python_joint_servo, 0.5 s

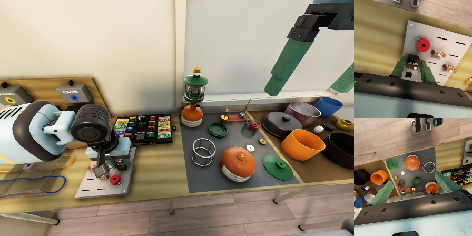R joints 9 135 60 110 -41 98 -124, 365 -231 362, 0 0 -100, 0 100 0, 110. L joints 119 45 -93 122 87 -86 76, 425 175 42, 0 -1 -100, 1 100 -1, 39. Torso joints 365. Base. Camera 212 -7 452, 73 -6 -68, -8 -100 0
right.servo_j([0.150, 2.357, 1.044, 1.921, -0.711, 1.706, -2.171])
right.gripper.move(0.110)
left.servo_j([2.075, 0.794, -1.630, 2.131, 1.523, -1.508, 1.331])
left.gripper.move(0.039)
torso.move(0.365)
base.move(0.000, 0.000, 0.000)

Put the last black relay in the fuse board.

left.servo_j([2.065, 0.793, -1.634, 2.128, 1.512, -1.502, 1.329])
left.gripper.move(0.000)
